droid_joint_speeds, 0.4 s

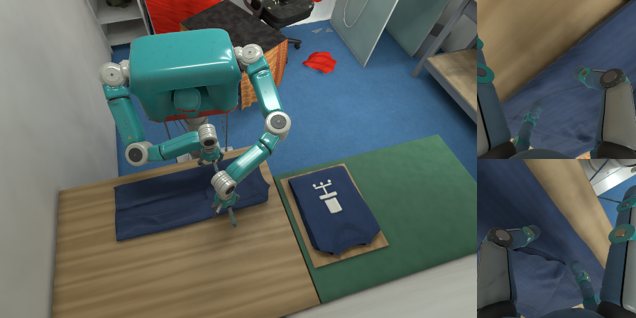R joints 57 3 -62 98 -126 110 168, 310 48 62, 0 -2 -100, -24 97 -2, 56, tips 0 -35 123, 90 0 114, 0 35 123, -97 0 108. L joints 78 25 -76 70 -98 81 -18, 523 82 62, 0 0 -100, 22 -98 0, 56, tips 0 35 123, 96 0 109, 0 -35 123, -95 0 109. Torso joints 434. Base. Camera 925 61 1132, -50 9 -86, 18 98 0

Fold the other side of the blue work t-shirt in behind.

[-0.04, 0.01, -0.10, -0.05, -0.07, -0.12, -0.09, 0.56, 0.000, 0.000, 0.000, 0.000, 0.000, 0.000, 0.000, 0.000, 0.000, 0.000, 0.000, 0.000, -0.04, -0.08, -0.03, -0.09, -0.04, -0.05, 0.06, 0.56, 0.000, 0.000, 0.000, 0.000, 0.000, 0.000, 0.000, 0.000, 0.000, 0.000, 0.000, 0.000, 0.000, 0.000, 0.000, 0.000]
